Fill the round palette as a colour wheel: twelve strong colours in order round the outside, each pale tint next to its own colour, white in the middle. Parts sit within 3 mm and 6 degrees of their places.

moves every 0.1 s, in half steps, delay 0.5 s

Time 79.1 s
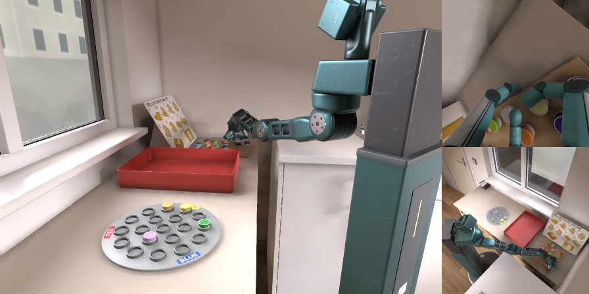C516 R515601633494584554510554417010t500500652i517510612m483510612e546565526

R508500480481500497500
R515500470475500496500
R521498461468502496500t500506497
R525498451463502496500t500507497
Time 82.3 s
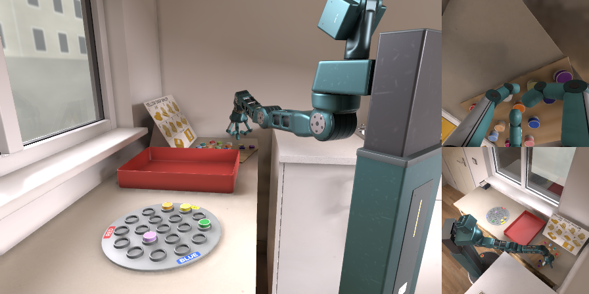C516 R516593612498599511516511402010t500500652i517510612m483510612e544550529

R405502469509484503500
R405502469511484505500
R408498469513486505500
R412502469515486507500
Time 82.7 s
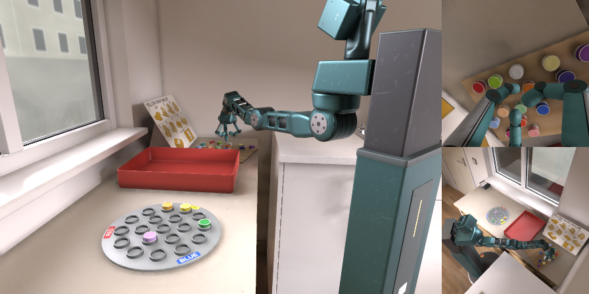C516 R500593607497599514526514404010t500500652i517510612m483510612e536552524

R416502471515486507500
R426504474513488508500
R432504476513490508500
R442506480512490506500
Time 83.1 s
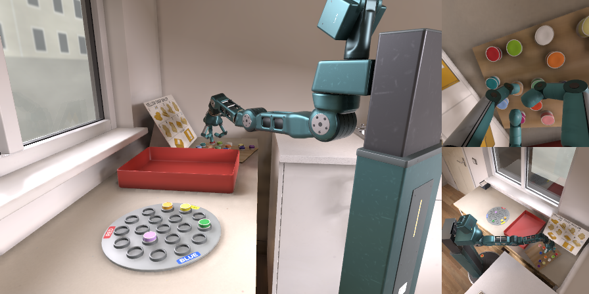C516 R480593600492598521536522409010t500500652i517510612m483510612e528553519

R453506484511492505500
R468510488508494504500
R480514492505498504500
R491524497504500502500
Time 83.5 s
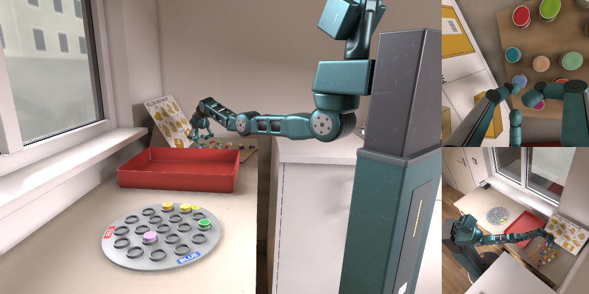C516 R463593594485595529542532415010t500500652i517510612m483510612e522556513

R497534500
R500536500503500500500
R500528500
R500518500
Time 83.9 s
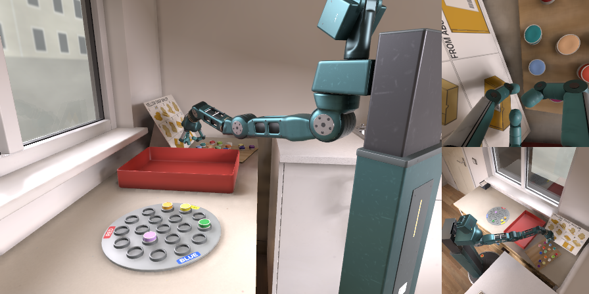C516 R455595592481592535545540420010t500500652i517510612m483510612e519558510

R502512499
R505506497497500500500
R510500493492500496500
R516500489487500492500
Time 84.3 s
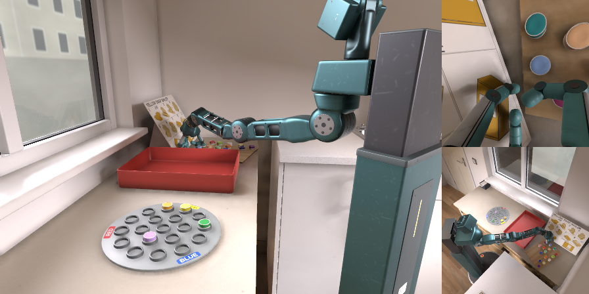C516 R454601591480591536545542421010t500500652i517510612m483510612e519561509

R520500483484500491500
R526502474478500489500
R534502464473500485500t500505498
R541502457467500481500t500506497
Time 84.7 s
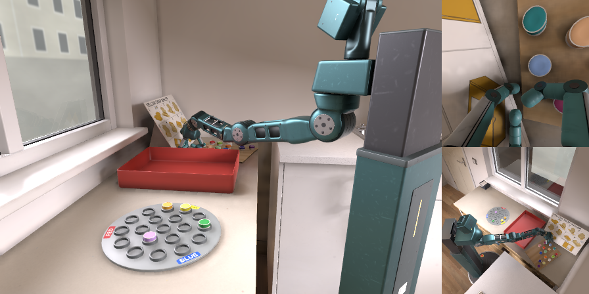C516 R454603591480591536545541420010t500500652i517510612m483510612e520562510

R544502452466500480500t500507497
R547504448466500480500t500507497
R545504446467500481500t500506497
R543504453469500483500
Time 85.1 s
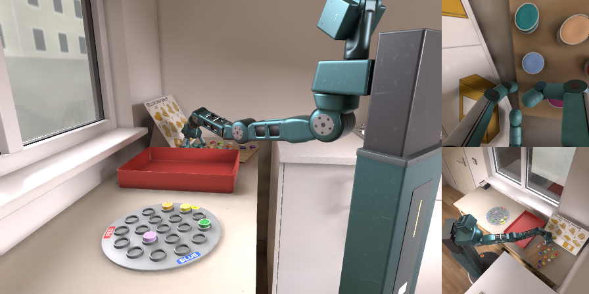C516 R458603587486596524547528416012t500496654i517510612m483510612e520559511

R537502459473500485500
R528500471480500489500
R518500480488500494500
R508498490t500502499
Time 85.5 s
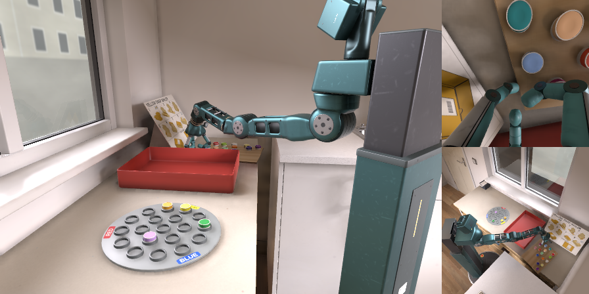C516 R467603576499600502549502413010t500500653i517510612m483510612e521556512

R499494496t500501499
R493484500503498500500
R491474501
R491464501504498502500t500498501
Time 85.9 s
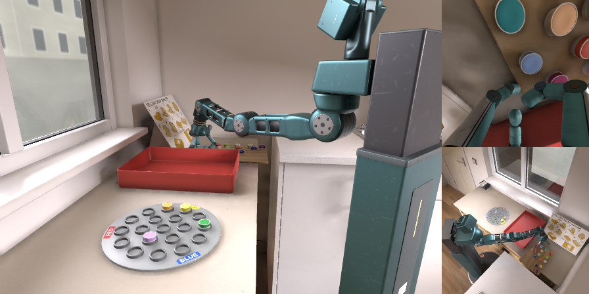C516 R474603569508599486549484414011t500502652i517510612m483510612e521554513

R493460500
R496464501
R497472500501500502500t500499501
R498484501
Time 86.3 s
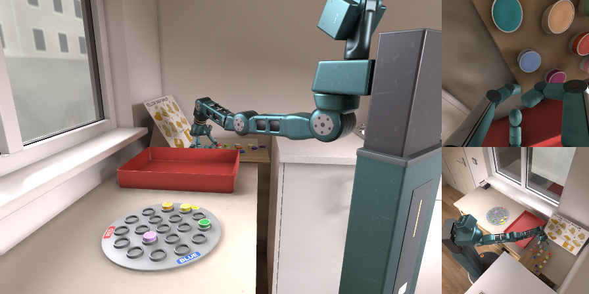C516 R474601568509599485549483415011t500503651i517510612m483510612e521552513

R500494500
hold
hold
hold
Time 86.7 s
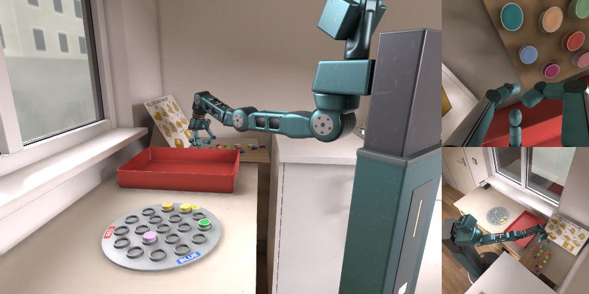C516 R472594568508599487550485415010t500501652i517510612m483510612e520548513

R500494500e498490501
R500480500e500478500
R500464500e500464500
R500454500e500454500
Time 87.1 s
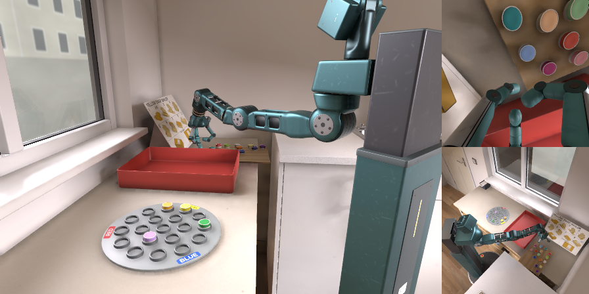C516 R472592568507599487550485415010t500500653i517510612m483510612e520549513

R500444500e498446501
R500448500e498450501
R500454500e500454500
R500456500e500454500
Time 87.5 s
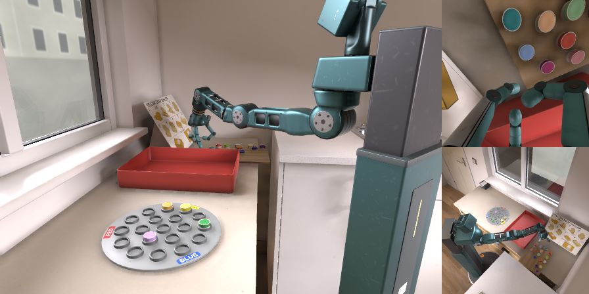C516 R472589568507599487550485415010t500500653i517510612m483510612e520544513

R500454500e500454500
R500454500e500454500
R500456500e500456500
R500458500e500456500
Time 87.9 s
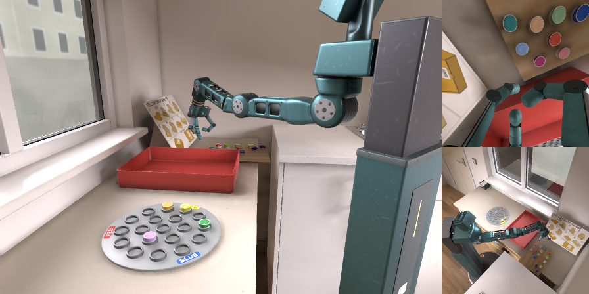C516 R472578568507599487550485415010t500500653i517510612m483510612e520534513

R500454500e500454500
R500454500e500454500
R500460500e500460500
R500474500e499470498
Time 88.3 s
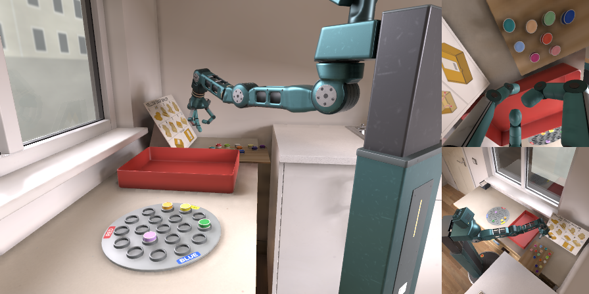C516 R472569568507599487550485415010t500500653i517510612m483510612e520525513

hold
hold
R502502499
hold
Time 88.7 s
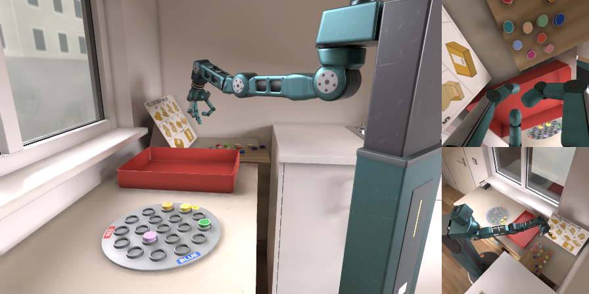C516 R472560568507599487550485415010t500500653i517510612m483510612e520516513

hold
Rt500499500i500500501m500500501
Rt500487505i503502512m497502512
Rt500460509i518510532m482510532
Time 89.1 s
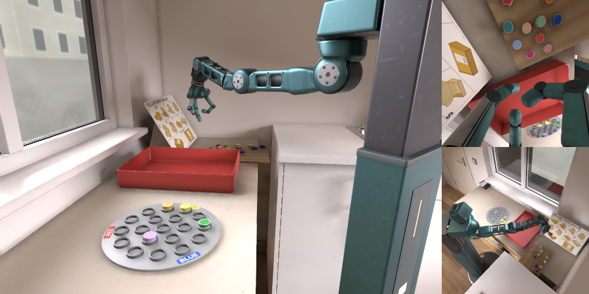C516 R472559568507599487550485415010t500500653i517510612m483510612e520514513

Rt500441506i541524539m459524539
Rt500437497i550529527m450529527
Rt500451491i536521510m464521510
Ri521512499m480512499
hold
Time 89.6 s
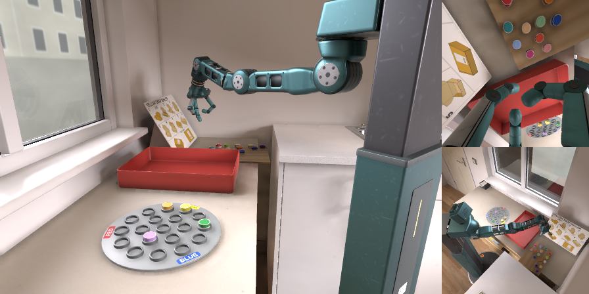C516 R472558568507599487550485415016t500493655i518511619m481511619e520515513

hold
R503504500t500505500i498499500m502499500
R507506500502502499500t500511500i492496500m508496500
R510510500t500513500i490494500m510494500
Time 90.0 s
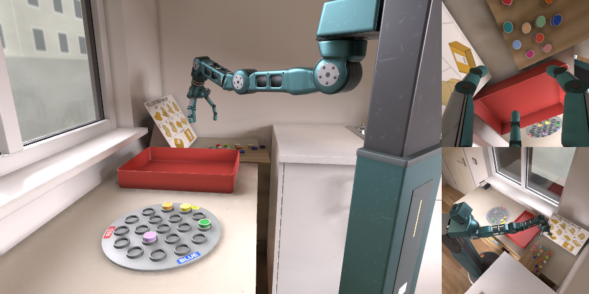C516 R472558568507599487550485415139t500422655i567539654m433539654e520514513

R508508501501502502500t500510499i491495499m509495499
R510510500501502502500t500506500i491495500m509495500
R510510500501504502500t500504500i491495500m510494500
R513516501500504500500t500504500i490494500m511494500
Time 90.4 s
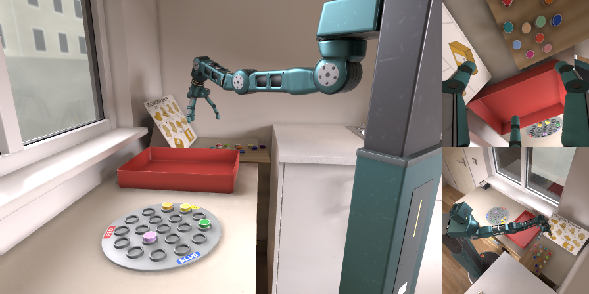C516 R473559568507599487550485415147t500419653i571541653m429541653e521516513

R518518502500504500500t500506500i490494500m510494500
R521520502503506500500t500507500i490494500m510494500
R521520502t500508500i490494500m510494500
R520522501503506500500t500508500i490494500m510494500
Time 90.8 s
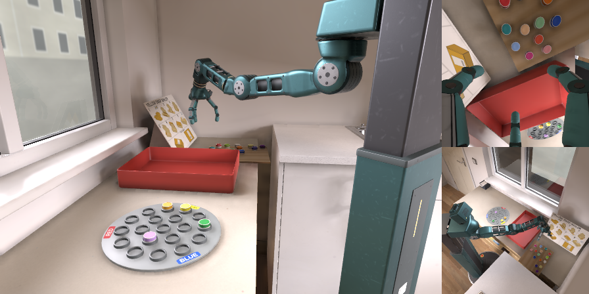C516 R474561568506599488548487413120t500432653i559534653m441534652e522522513

R523524501503506500500t500508500i490494500m510494500
R526526502503508500500t500509500i490494500m510494500
R528528502503508500500t500508500i489494500m510494500
R528530502504508502500t500511500i489494500m511494500
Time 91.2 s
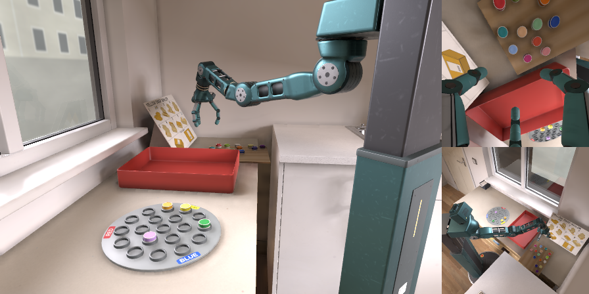C516 R478564569505599489545488412096t500439653i547527653m454527653e524529513

R528530502504506502500t500512500i490494500m510494500
R528530502503506500500t500512500i495497500m505497500
R528528505503508500500t500513500i496498500m503498500
R528530502503508500500t500506500
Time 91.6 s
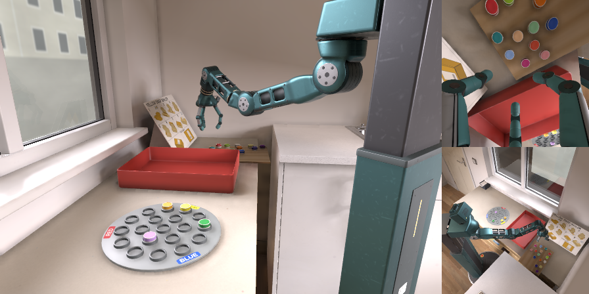C516 R483569569504599491541490409071t500449653i535520653m465520653e527538512

R528530502503508500500t500503499i493496498m507496498
R528530502503508500500t500503500i499499500m501500500
R527528503504508502500t500503499i498499499m502499499
R527528503504506502500t500507499i494497498m505497498
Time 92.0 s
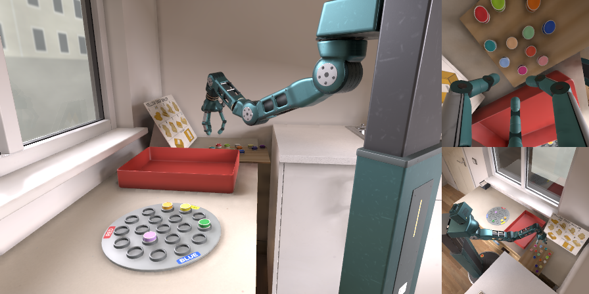C516 R489576570503600493537493407047t500463653i525515653m475514653e531546510

R524526503503506500500t500503500i502501500m498501500
R521522502503506500500t500503499i498499499m502499499
R520520501503506500500t500499501i504503502m496502502
R520520501503506500500i503502501
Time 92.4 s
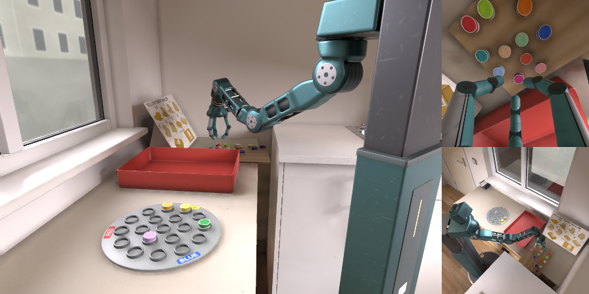C516 R494582570502600495531495405037t500469652i521512652m479512652e535553508

R520520501503506500500t500499501
R516518501
R513514501500504500500
R508510501
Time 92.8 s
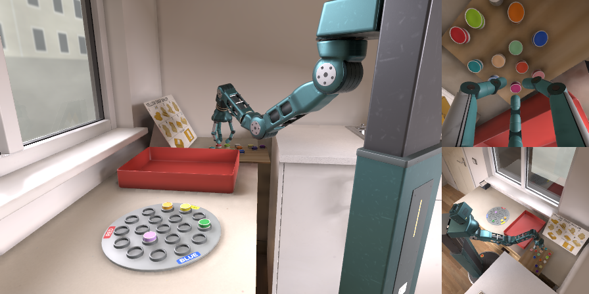C516 R499587571501600498527498404032t500474652i520512651m479512651e538558507

R508510501502502499500
R508508501503502500500
R508508501
R506504501
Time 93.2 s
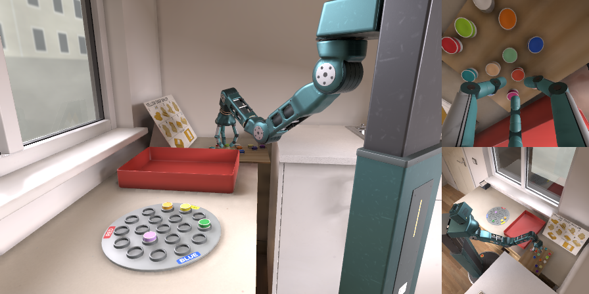C516 R503591571500600499524499403037t500473653i523514652m477513653e541561505

hold
hold
hold
R499514498
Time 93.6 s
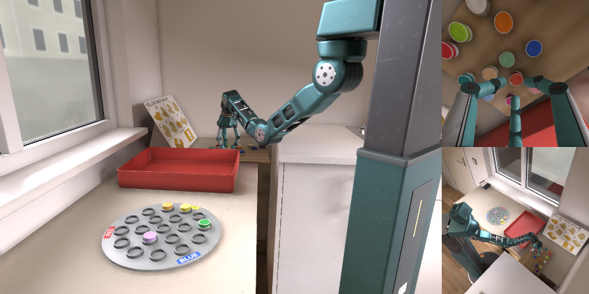C516 R504592572500600500522500402037t500473653i524514652m477513653e542562505

R499526498
R502530499
R500524500
R500518500
R500512500
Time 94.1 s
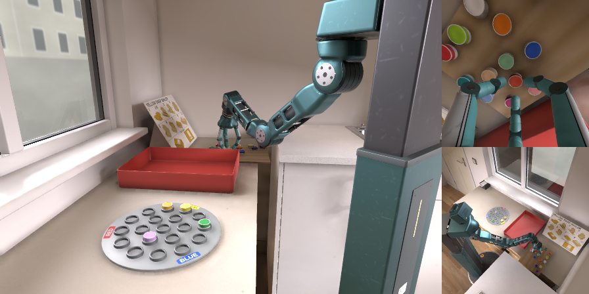C516 R505594572500600500522500402037t500473653i524514652m477513653e542563504

hold
hold
R500500500
hold
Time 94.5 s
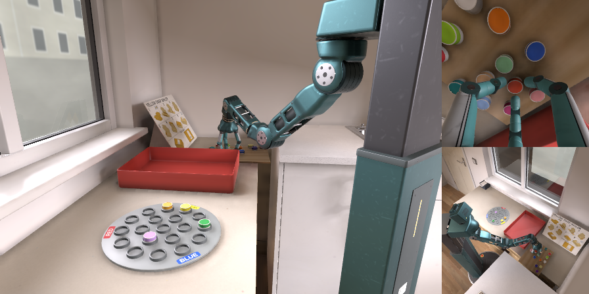C516 R505599571500600500522500402037t500473653i524514652m477513653e543565503

Rt500503500i498499500m503498500
Rt500505500i496498500m505497500
Rt500505500
Rt500505500i496497500m505497500
Rt500505500i496497500m505497500
Rt500501499i499499499m502499499
Rt500505498i494496497m507496496
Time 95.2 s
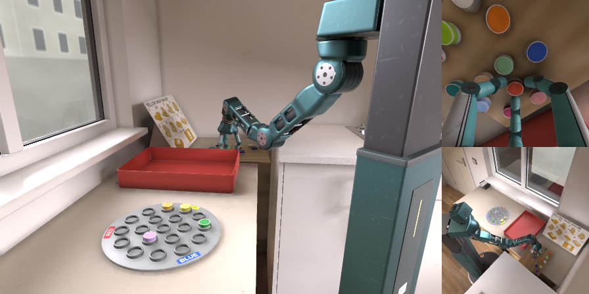C516 R505600571500600500522500402035t500474653i523513652m478513653e543565503

R500500500t500509496i489494494m512493493
R500498500t500512495i486492493m515492492
R500490500t500511495
R499480498
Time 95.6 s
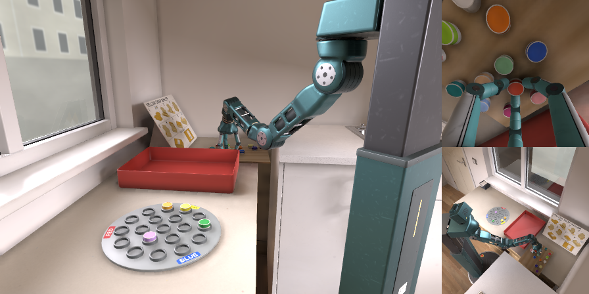C516 R505599571500600500522500402027t500478653i520511653m482510654e543565503

R497466495
R495454489
R490440478500498500500
R482432464499494498500
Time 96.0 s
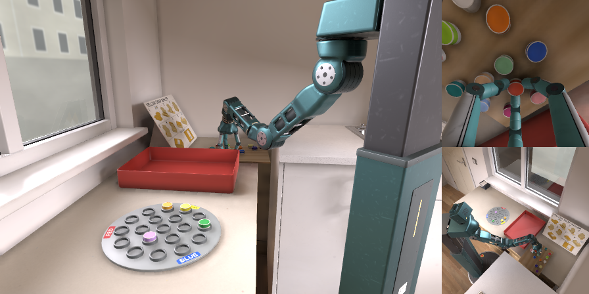C516 R505599571500600500522500402024t500480652i519511652m483510652e543565503

R470430440499490498500
R461438420500486500500
R454460403500482500500
R450480396499480498500
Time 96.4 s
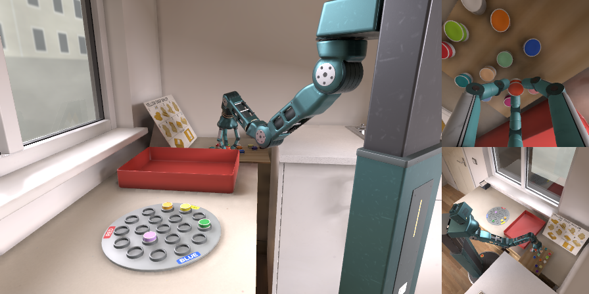C516 R504590569500600500522500402024t500480652i519511652m483510652e541563504

R449494392497480500500
R447500393497478500500
R449502392498478501500
R449500392500476500500
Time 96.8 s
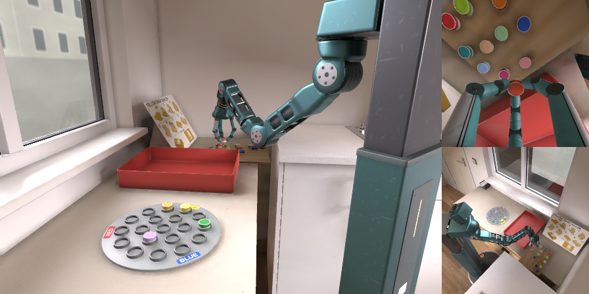C516 R497578554500600501531501405024t500480652i519511652m483510652e535563499

R449500392500476500500
R447500393499476498500
R447502393497476500500
R447500393498474501500
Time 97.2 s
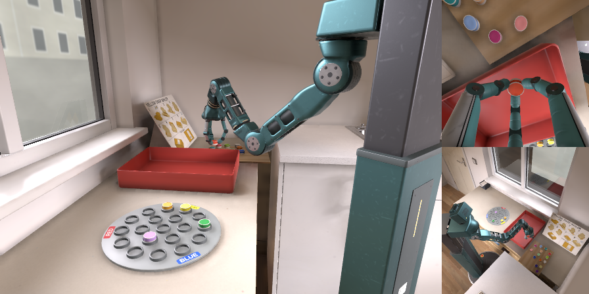C516 R486577532500600500545500411024t500480652i519511652m483510652e530567488

R450500393498474501500
R450500393500474500500
R449500392500476500500
R447500393498476501500
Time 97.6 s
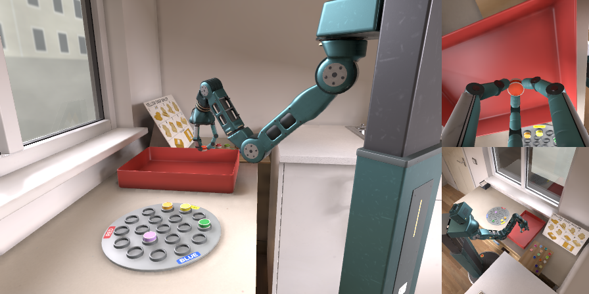C516 R476577510500600500560500420024t500480652i519511652m483510652e525569476

R447500393498476501500
R447500393499476498500
R449500392500476500500
R450502393498478501500
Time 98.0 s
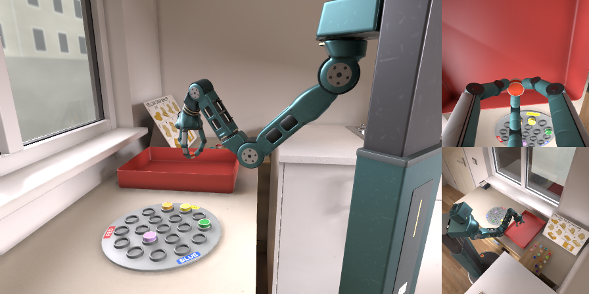C516 R465577488500600501573500432024t500480652i519511652m483510652e521569465

R449506392498478501500
R448512395498480501500
R448518395498480501500
R450524396498482501500
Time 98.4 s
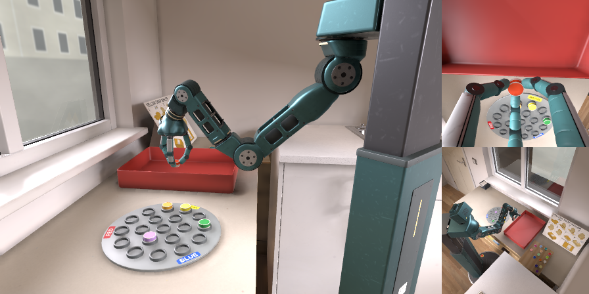C516 R455578466501600501584500445024t500480652i519511652m483510652e516566453

R453530401498484501500
R460536411500486503500
R467542428500490503500
R473544448500492503500
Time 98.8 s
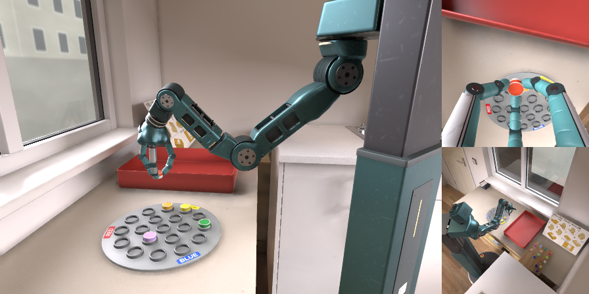C516 R444580444501600500591499458024t500480652i519511652m483510652e513561443

R485540471
R494530487500498500500
R498516497
Rm514493493
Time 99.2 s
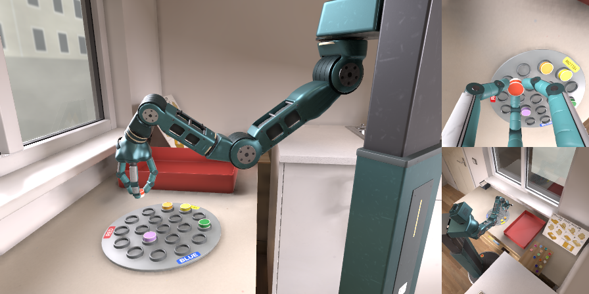C516 R436587425501600500595500468024t500480652i519511652m483510652e511557434

hold
hold
hold
hold
